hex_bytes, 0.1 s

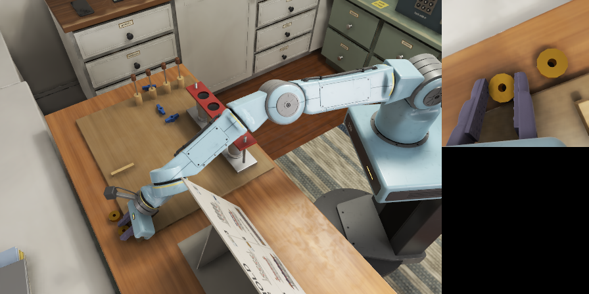R -268 823 435, -69 68 -25, -34 -1 94, 29. Camera 1703, -1 76 65, 100 2 0

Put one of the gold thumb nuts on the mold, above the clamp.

81D8007DE7E97F380EB9C
